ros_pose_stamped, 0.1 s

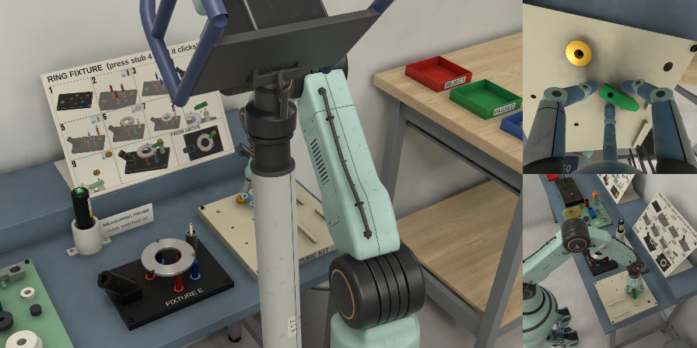R 498 -141 18, 3 -13 -99, -36 -93 11, 40, tips 0 -28 147, 24 14 146, -24 14 147. Base. Camera -555 562 978, 69 -45 -57, -53 -85 2
pose: {position: {x: 0.4980, y: -0.1412, z: 0.0183}, orientation: {x: 0.981, y: -0.182, z: 0.026, w: 0.061}}
gripper: {position: 0.0401}
thumb: {thumb_x: 0.0000, thumb_y: -0.0283, thumb_z: 0.1467}
index: {index_x: 0.0243, index_y: 0.0138, index_z: 0.1465}
middle: {middle_x: -0.0242, middle_y: 0.0139, middle_z: 0.1468}
base: {forward: 0.0000, left: 0.0000, turn_left: 0.000}

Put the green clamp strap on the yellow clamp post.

pose: {position: {x: 0.4982, y: -0.1409, z: 0.0158}, orientation: {x: 0.981, y: -0.182, z: 0.027, w: 0.061}}
gripper: {position: 0.0404}
thumb: {thumb_x: 0.0000, thumb_y: -0.0285, thumb_z: 0.1466}
index: {index_x: 0.0244, index_y: 0.0138, index_z: 0.1464}
middle: {middle_x: -0.0250, middle_y: 0.0144, middle_z: 0.1467}
base: {forward: 0.0000, left: -0.0001, turn_left: 0.000}
